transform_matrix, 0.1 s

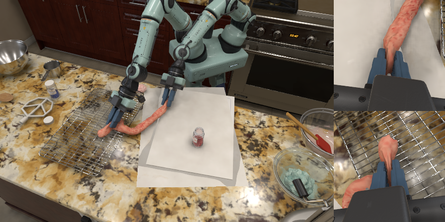R 324 -676 42, 31 -64 -70, -90 -43 -1, 11. L 294 -428 24, 47 -52 -71, -74 -67 0, 15. Camera 972 -718 776, -62 27 -74, 40 92 -1
right matrix: 0.292 -0.905 0.310 0.324 -0.636 -0.426 -0.643 -0.676 0.714 -0.009 -0.700 0.042; gripper: 0.011
left matrix: 0.477 -0.744 0.468 0.294 -0.532 -0.668 -0.520 -0.428 0.700 0.000 -0.715 0.024; gripper: 0.015

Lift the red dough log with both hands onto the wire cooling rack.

right matrix: 0.292 -0.905 0.308 0.325 -0.637 -0.425 -0.643 -0.677 0.713 -0.009 -0.701 0.041; gripper: 0.010
left matrix: 0.478 -0.744 0.467 0.294 -0.533 -0.668 -0.519 -0.428 0.698 0.000 -0.716 0.023; gripper: 0.014
